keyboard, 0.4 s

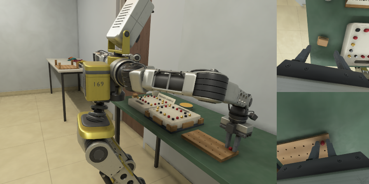R 415 409 676, -1 100 0, 52 0 -85, 23. L -4 320 1403, 0 100 0, 35 0 -94, 76. Base. Camera 429, 1 27 96, 100 -5 0

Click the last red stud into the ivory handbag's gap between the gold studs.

R> x23
